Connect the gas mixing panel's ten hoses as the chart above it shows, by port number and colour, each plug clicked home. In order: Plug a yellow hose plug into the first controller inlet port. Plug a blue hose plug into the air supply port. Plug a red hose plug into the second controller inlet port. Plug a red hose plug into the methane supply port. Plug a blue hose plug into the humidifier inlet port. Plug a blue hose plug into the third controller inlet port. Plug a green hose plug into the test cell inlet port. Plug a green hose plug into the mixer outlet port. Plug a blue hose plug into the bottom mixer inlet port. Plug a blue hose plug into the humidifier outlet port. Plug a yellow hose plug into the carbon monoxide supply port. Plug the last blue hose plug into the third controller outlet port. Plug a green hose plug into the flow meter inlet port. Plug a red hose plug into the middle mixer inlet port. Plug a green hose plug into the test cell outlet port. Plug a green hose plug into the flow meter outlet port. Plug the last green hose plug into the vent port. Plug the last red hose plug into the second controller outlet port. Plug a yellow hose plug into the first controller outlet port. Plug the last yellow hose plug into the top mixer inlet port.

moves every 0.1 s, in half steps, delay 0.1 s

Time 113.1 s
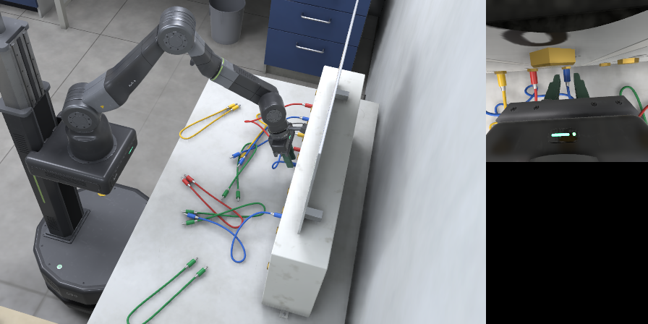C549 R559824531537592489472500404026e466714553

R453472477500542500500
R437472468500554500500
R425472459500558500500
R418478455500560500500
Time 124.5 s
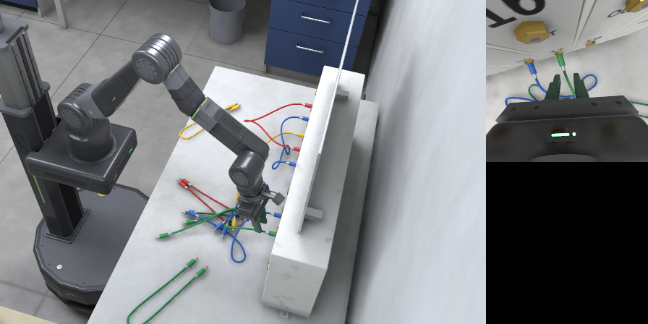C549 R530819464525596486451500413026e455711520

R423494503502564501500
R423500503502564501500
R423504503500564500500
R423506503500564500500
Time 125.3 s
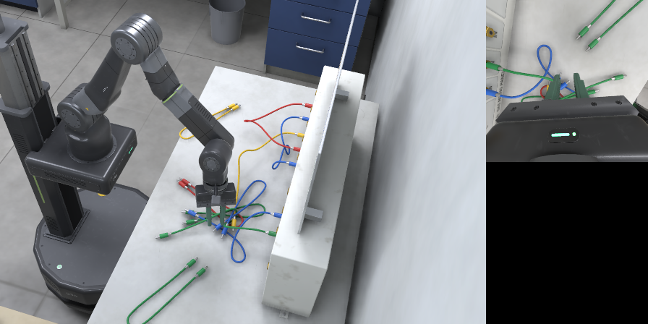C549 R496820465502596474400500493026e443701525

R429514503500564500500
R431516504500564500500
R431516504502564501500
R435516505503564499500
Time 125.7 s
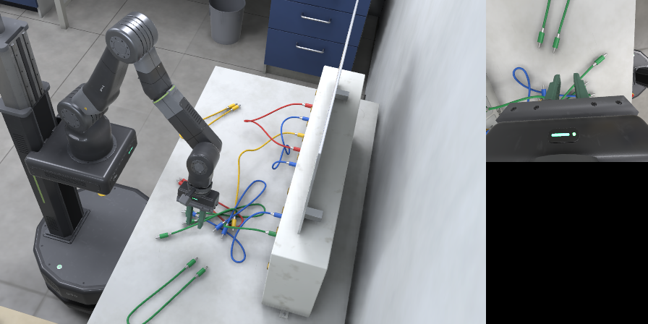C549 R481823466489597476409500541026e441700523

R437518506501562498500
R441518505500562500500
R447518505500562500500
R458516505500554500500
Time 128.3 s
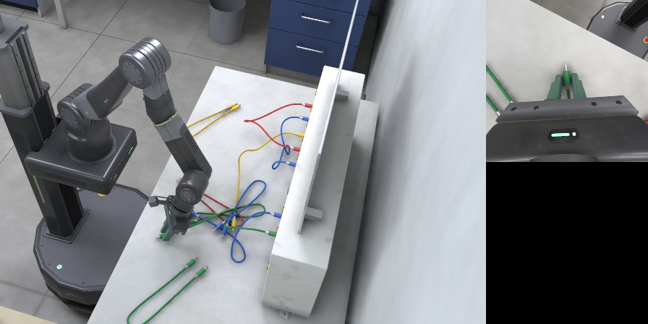C549 R460842468464593490474500597013e450710512

hold
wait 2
R499482502
R501462503500496500500
R509444505500480500500
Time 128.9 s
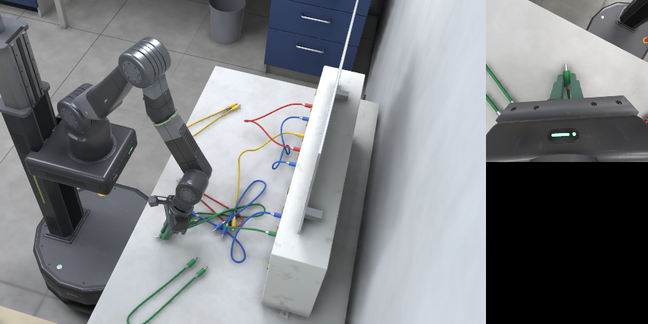C549 R460839468464593490474500596012e448708514

R518432508499462502500
R530432517499448502500
R543438523497440501500
R552448528497436501500
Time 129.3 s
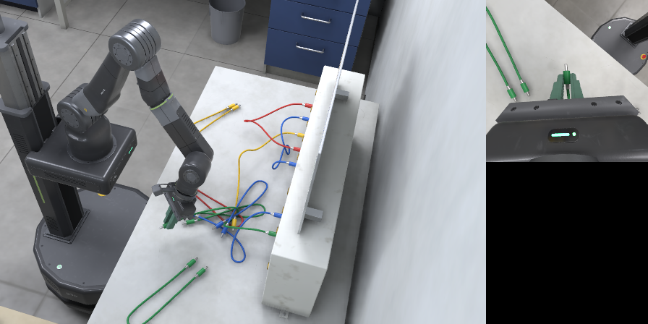C549 R464827469467592481449500586012e443702522

R555458530499436502500
R559466531499436502500
R563472532497436501500
R564476535498436499500
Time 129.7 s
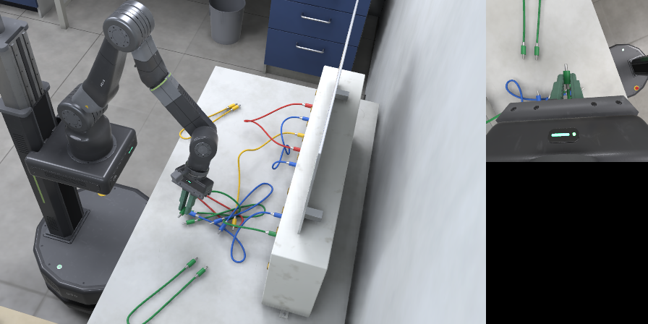C549 R476818475479592466415499552012e438697532

R566480536498436499500
R568484536498436499500
R570488537498434499500
R572490536498434499500
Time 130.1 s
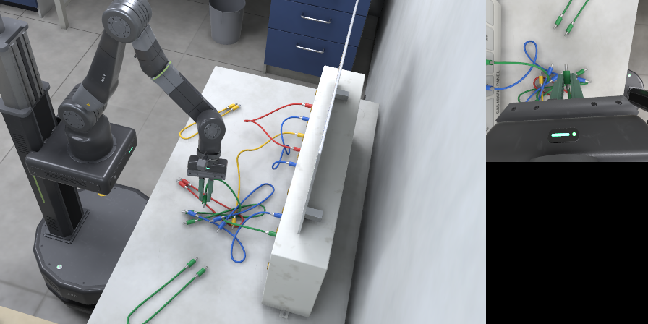C549 R494813484500591458400499498012e437694539

R574490536499436497500
R574492536499436497500
R574494536499436497500
R577496535499436497500
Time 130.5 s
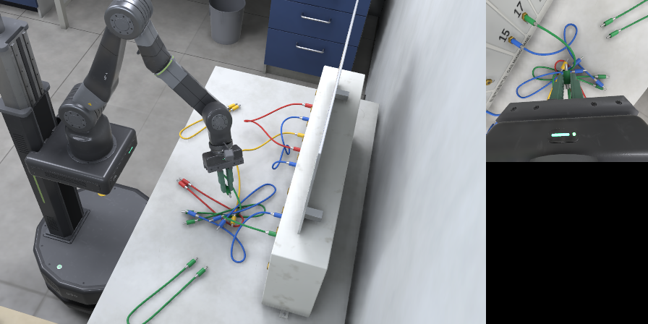C549 R508811491519590461410500456012e438695541

R579496534499434497500
R578498531499434497500
R577498527499438497500
R573496517499446497500
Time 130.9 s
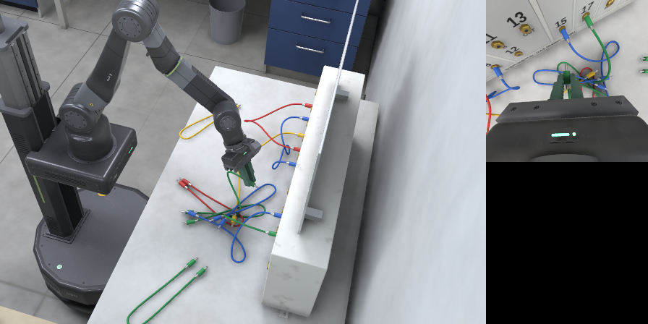C549 R526811498537589474443500418012e442697541

R565496508501456498500
R549496498500472500500
R534498495
R516498497
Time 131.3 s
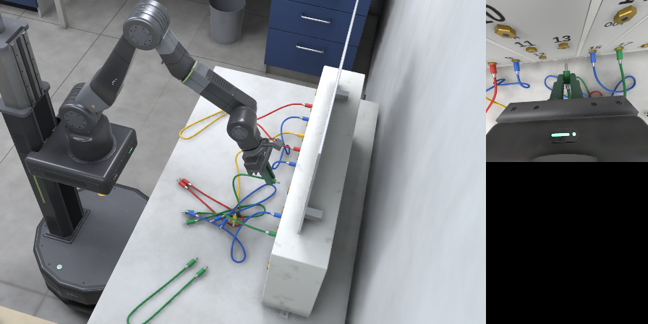C549 R542810500544589487472500404012e450702539

R504498499
hold
hold
hold
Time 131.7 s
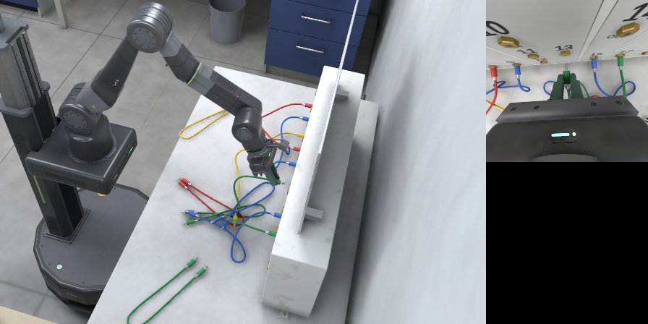C549 R543810499544589487472500404012e451703539

hold
R496498501
hold
hold
R498498499
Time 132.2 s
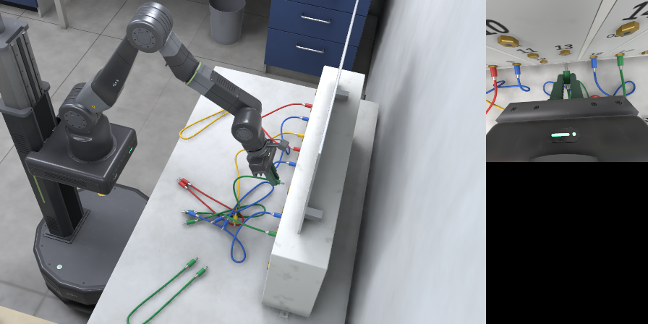C549 R543810499544589487472500404012e450702539

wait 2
R510498497
R519498494500502500500
R521500495
R518500496
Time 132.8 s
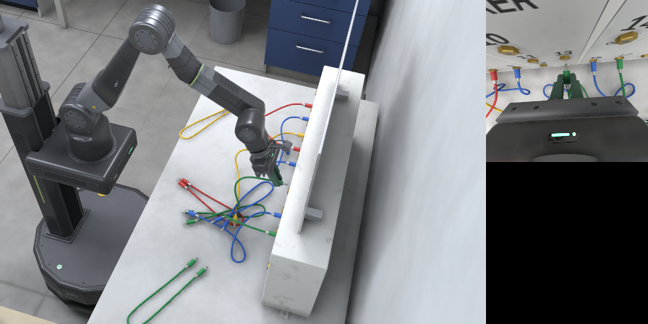C549 R546810498544589487472500404012e452704538

R518498496
R522498493
R524498491
R524498491
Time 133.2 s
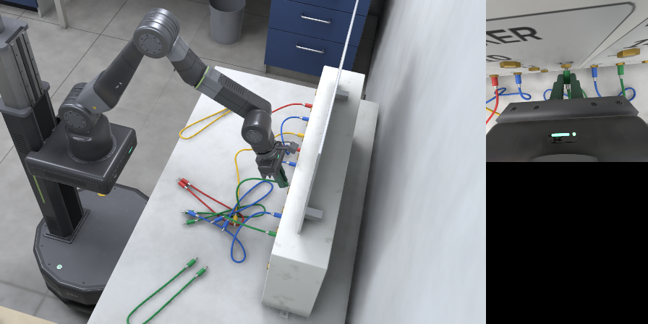C549 R550810497543590487472500404012e455706537

R522498493
hold
hold
R503498497
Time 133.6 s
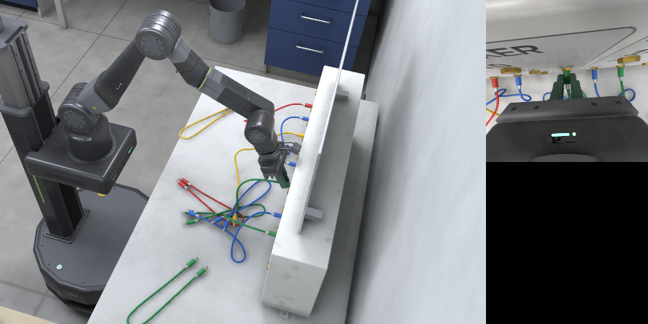C549 R551810497542590488472500404012e456707537

R496498501
R494498500
hold
hold
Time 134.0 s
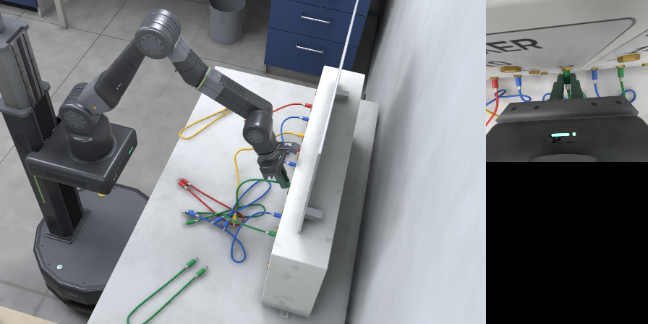C549 R551811497544589487472500404012e456706537

R494498500500500500514
hold
hold
R494498500500502500500
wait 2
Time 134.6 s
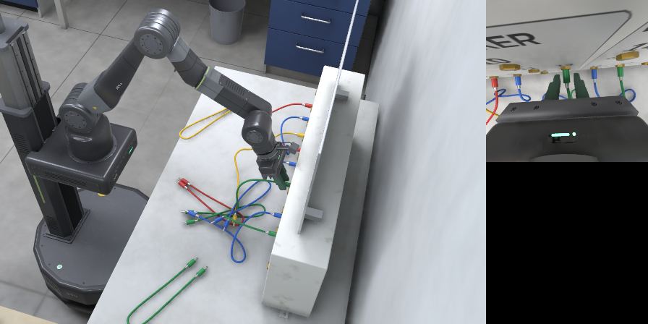C549 R550810497544589487472500404026e455706537

R497494501
R490482503
R485470507499494502500
R478466516502478507500
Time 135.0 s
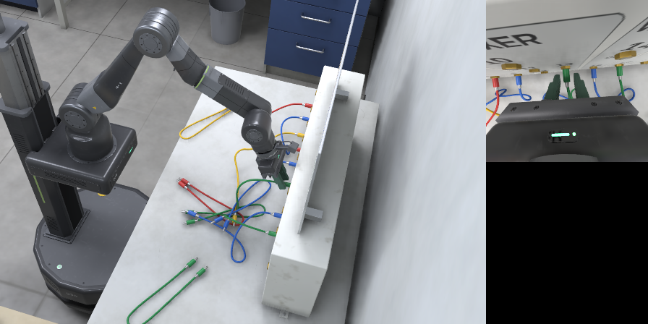C549 R550809497544589487471500404026e454705538

R473470522502462511500
R469488529503450516500
R462508536500444519503
R461522539497440520500
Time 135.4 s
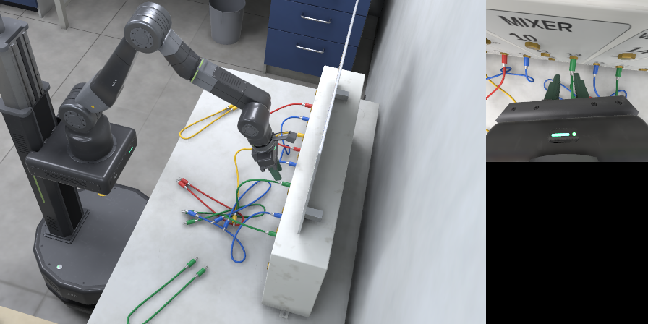C549 R544804502538592499497500400026e449702537

R458534543495440520504
R458544541493440519500
R460552537492440518500
R463560534490442518500
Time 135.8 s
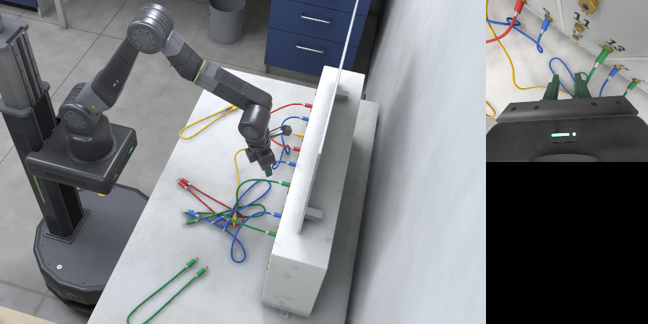C549 R534812512520597510547499412030e453704539

R464564530488444515500
R471562524490452511500
R480556516490460509500
R487544508492472506500
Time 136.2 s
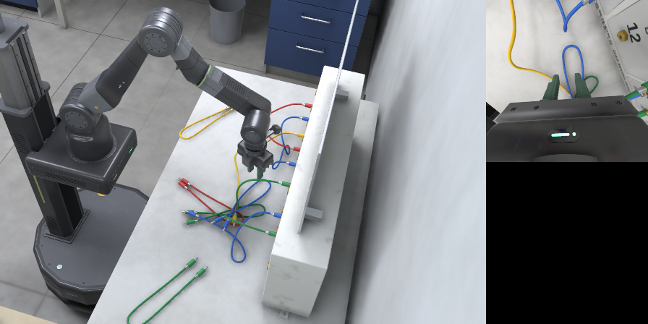C549 R528825518507599508576500435030e458708541

R492528506495484502500
R495512502497492501500
hold
hold
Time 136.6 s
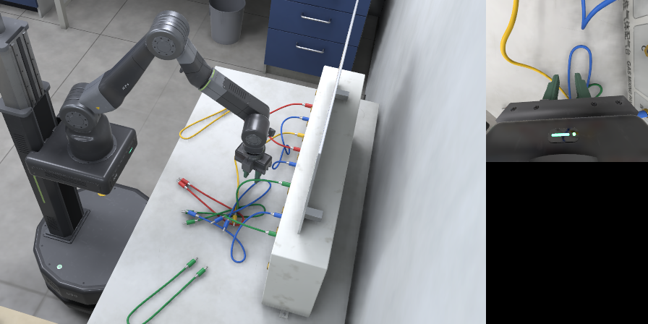C549 R527832519503600504585500447030e461711542

R498498499
hold
R498502499
R501514498
R503528499
R503536499
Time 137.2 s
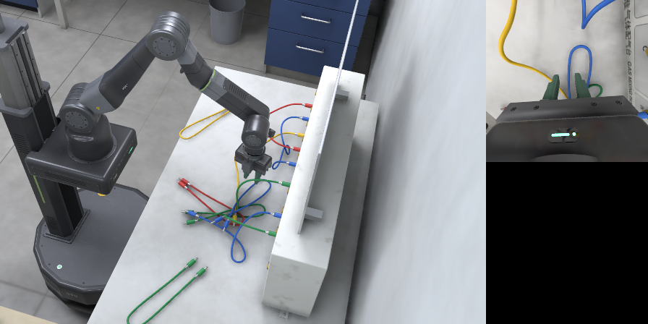C549 R527834519503600504585500447030e463712542

R500538500
R498532499
R498524499
R498512499
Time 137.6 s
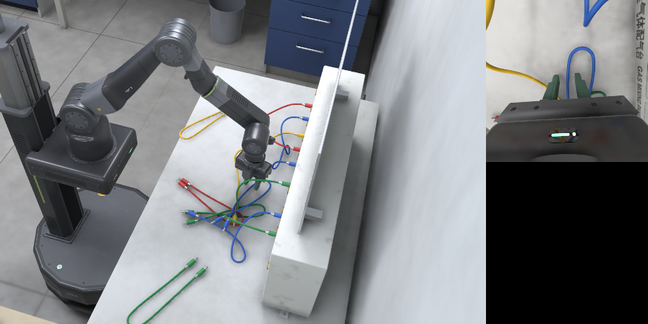C549 R527842518503600504585500447030e467716541

hold
hold
R497498501500500500470
hold
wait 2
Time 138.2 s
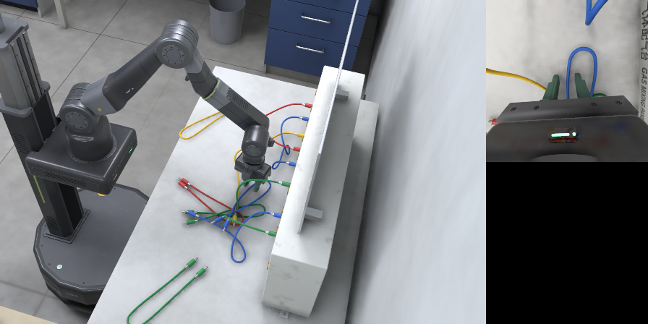C549 R527843518503600504585500447030e468717541

hold
hold
hold
hold
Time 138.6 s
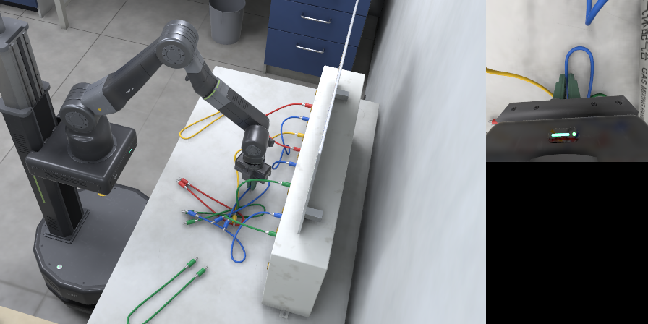C549 R527843518503600504585500447005e468717541

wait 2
R501484504
R501468511
R499454516
R499446521
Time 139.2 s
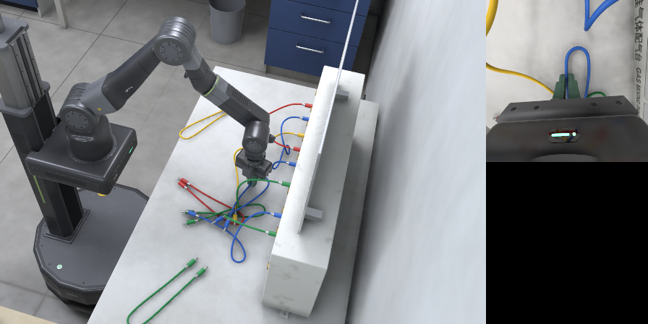C549 R527839520503600504585500447005e466715542

R499444527500498500500
R500444532
R496448535500496500500
R496450537502494501500
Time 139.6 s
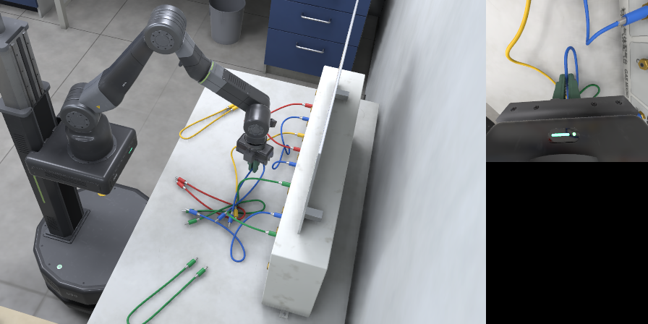C549 R528827526503600504585500448005e460709546

R495452539502494501500
R492454542500494500500
R488460547500494500500
R486462548500492500500
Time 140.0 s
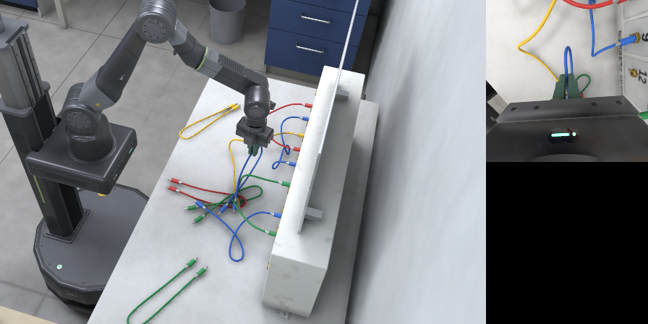C549 R527817535503600504588500452005e453703550

R483468549500492500500
R481472548500492500500
R482478540500494500500
R488482530502494501500
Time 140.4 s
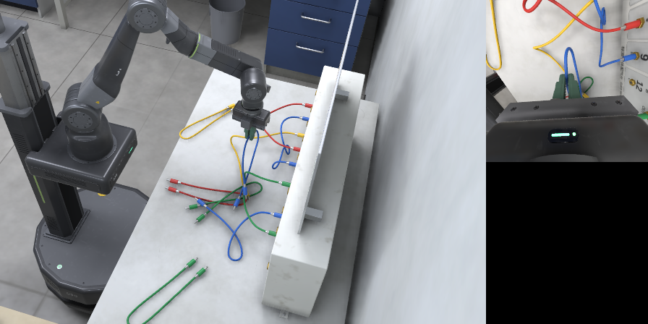C549 R523810546502600504590500457005e447699555

R493490514
hold
hold
R498498499
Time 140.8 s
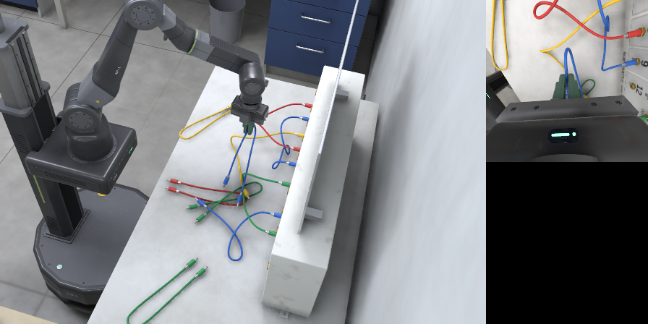C549 R522809549502600505591500459005e445698556

hold
hold
hold
hold
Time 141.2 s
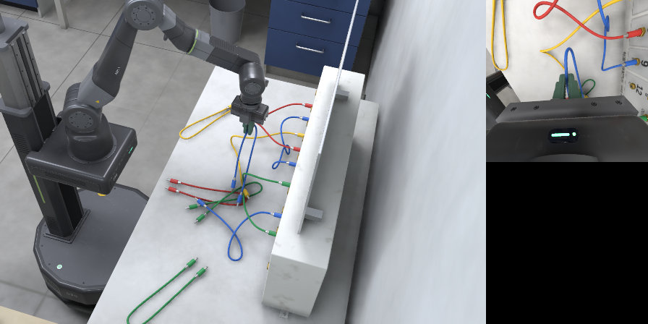C549 R522809549502600505591500459005e445698556

hold
hold
hold
R498498499498500499500
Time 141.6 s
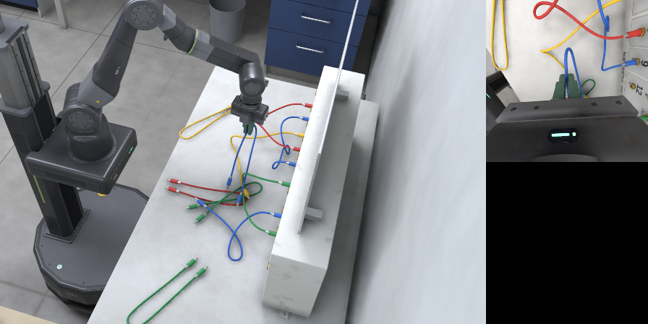C549 R522809549502600505591500459005e445698556

hold
hold
hold
hold
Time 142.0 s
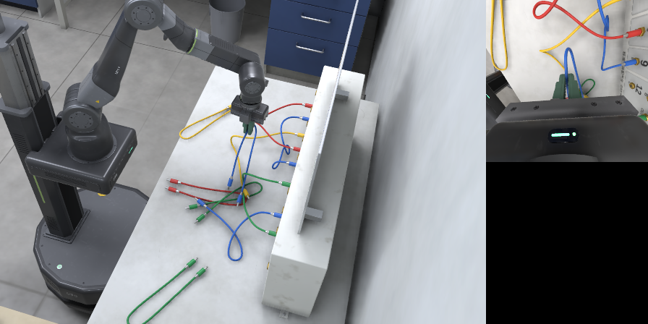C549 R522809549502600504591500459005e445698557

hold
hold
hold
hold
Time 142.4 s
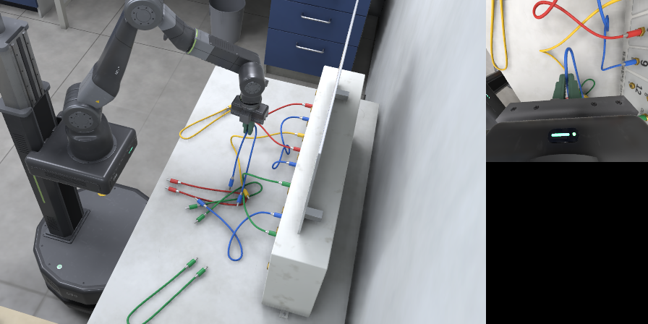C549 R522809549502600504591500459005e445698557

hold
hold
hold
hold
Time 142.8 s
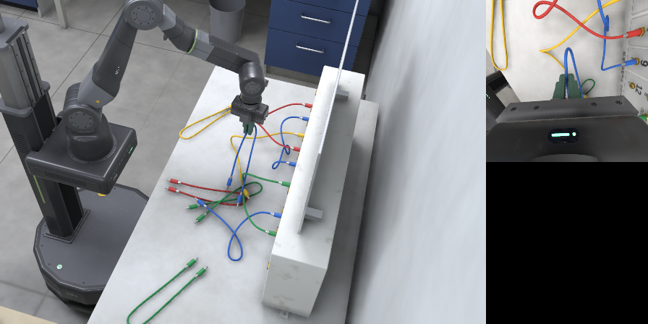C549 R522809549502600504591500459005e445698557

hold
hold
hold
hold
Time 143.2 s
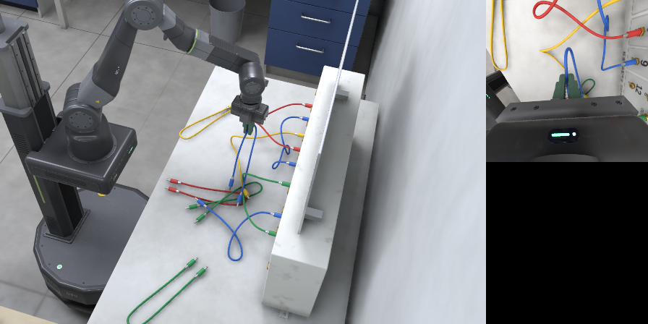C549 R522809549502600504591500459005e445698557

R498482506
R498464512
R496450518
R496442524
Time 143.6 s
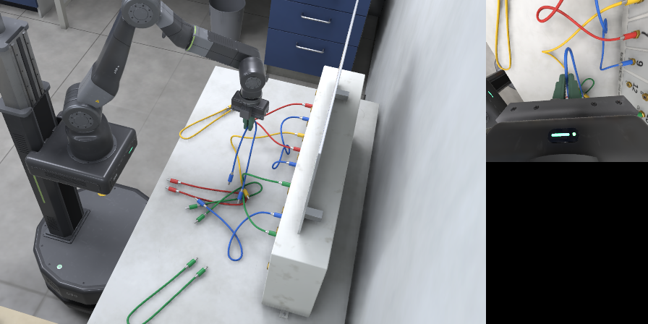C549 R522804551502600504591500459005e443697557

R493442532502498501500
R491448539502496501500
R486458548500494500500
R481464555500494500500
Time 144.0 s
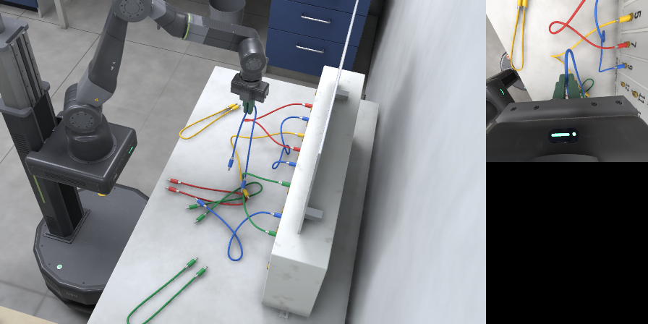C549 R521791560502600505592500462005e435693560

R480468557500494500500
R481470555500494500500
R484474545500494500500
R487482531500494500500
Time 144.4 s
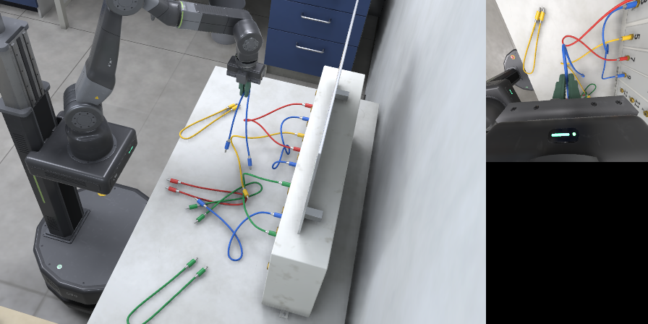C549 R517785571502600504594500465005e431692562

R492490516
hold
hold
hold
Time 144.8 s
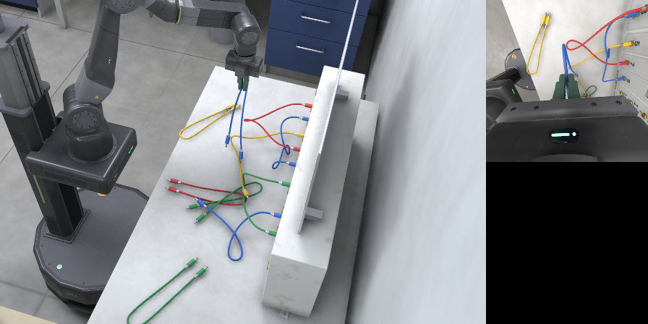C549 R516784574502600505595500467005e429691564

hold
hold
hold
R497500497
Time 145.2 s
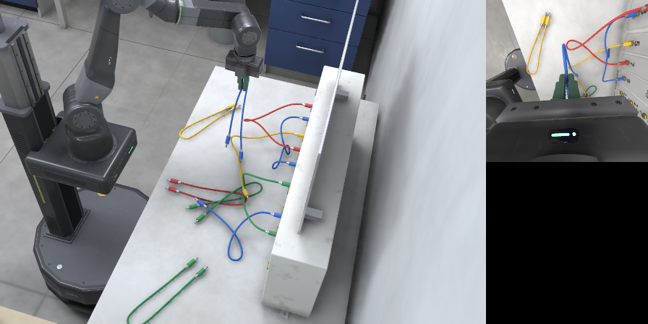C549 R516784574502600505595500467005e429691564

hold
hold
hold
hold
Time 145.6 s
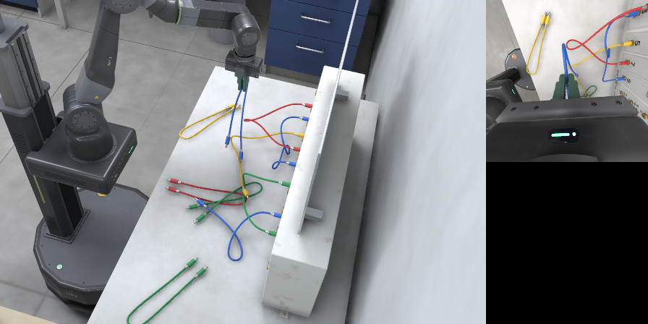C549 R516784574502600505595500467005e429691563

R487508495500498500500
R475518493500496500500
R463528489500494500500
R456536487500494500500
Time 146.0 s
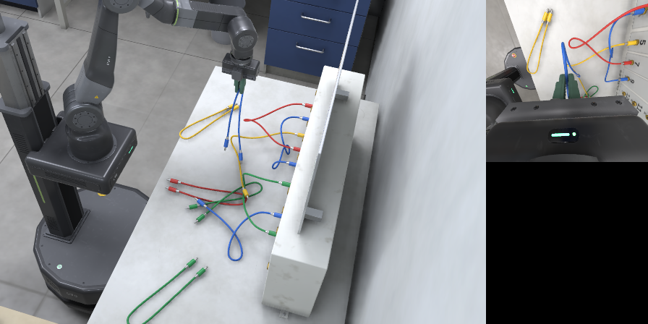C549 R513787573502600505595500469005e428690563

R454540486500494500500
R457544489500492500500
R465550492
R472554495500498500500
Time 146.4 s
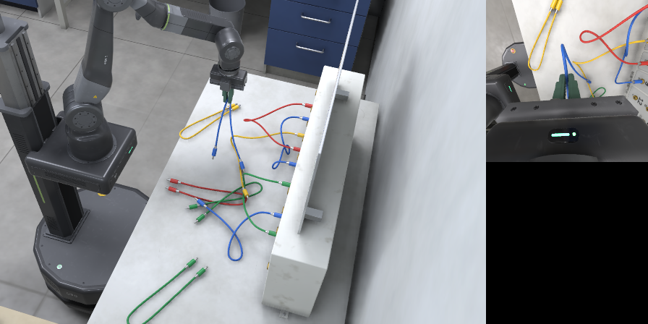C549 R504797571501600505597500475005e424689562

R479556499500498500500
R484558503
R486558504
R487560502
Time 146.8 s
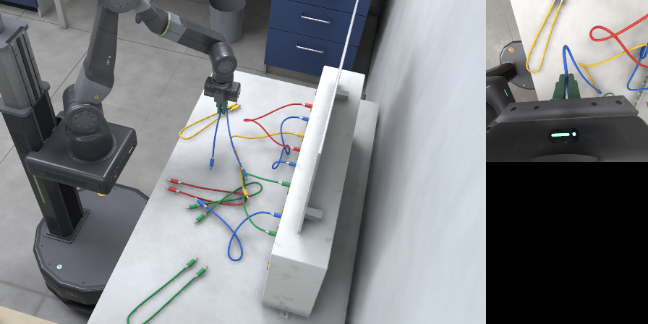C549 R500810571501600505597500476005e428690563

R490560505
R495560509
R500558513
R502556518
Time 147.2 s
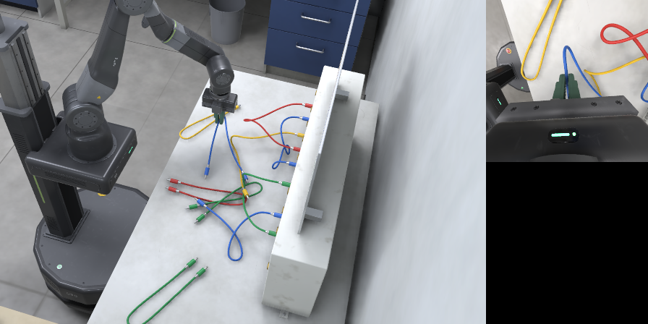C549 R498823573501600505597500476005e436694567

R505554521
R508552520
R507542515
R504530512
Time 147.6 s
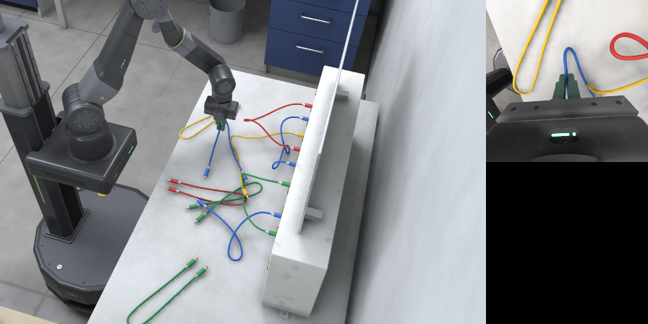C549 R500836577501600505597500476005e445700572

R500516506
hold
hold
hold
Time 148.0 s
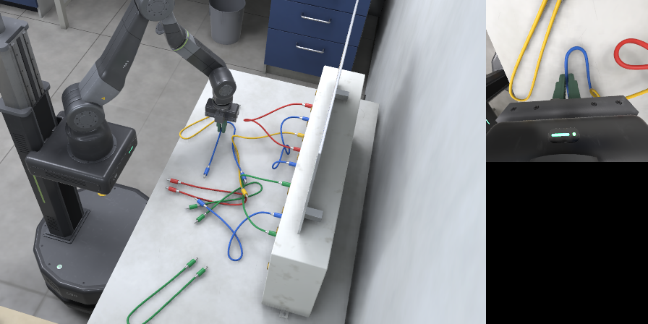C549 R501839578501600505597500476005e449703574

R498498499500500500517
hold
hold
hold
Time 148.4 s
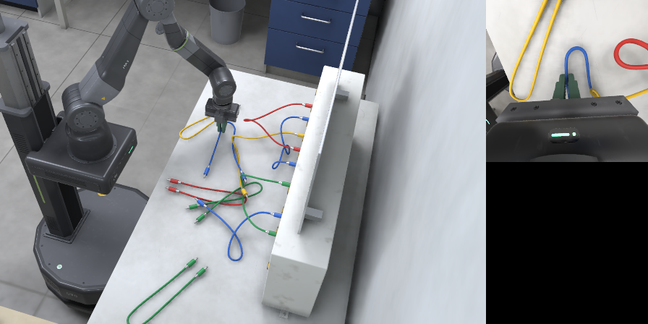C549 R501839578501600505597500476005e449703574

hold
hold
R499496497
R499486497
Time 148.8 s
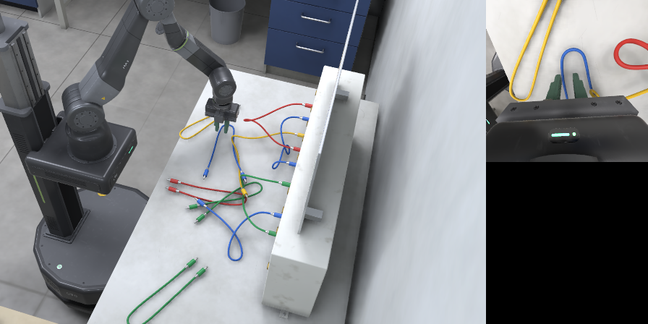C549 R501839578501600505597500476022e448703574

R498474499
R498460499500500500503
R498454499500500500504
R498462499
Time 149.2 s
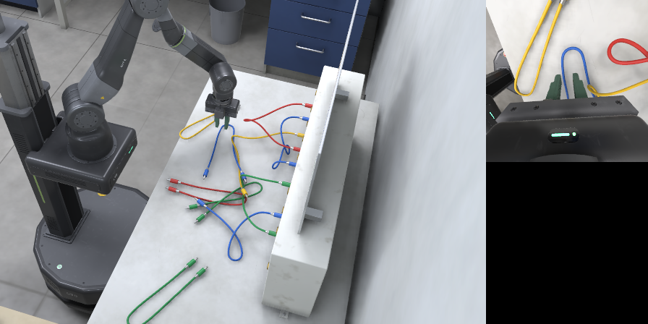C549 R501831578501600505597500476022e443699572

R498474499
R498486499
hold
hold
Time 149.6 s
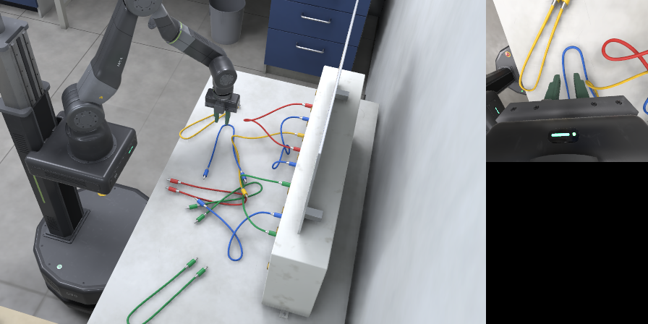C549 R501828578501600505597500476026e441697571

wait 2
R499496497503510499500
R498494495503520499500
R498492489503534499500
R497492484505546498500
